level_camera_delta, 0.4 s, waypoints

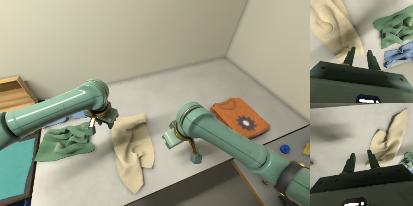R 70 512 256, -15 97 19, -86 -3 -51, 36. L -201 508 331, -11 98 15, -94 -15 30, 36. Base. Head -6 49. Camera 1459, 0 75 66, 100 0 0

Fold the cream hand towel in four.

R441542479491534496500 L486511392499446491500 B500500500
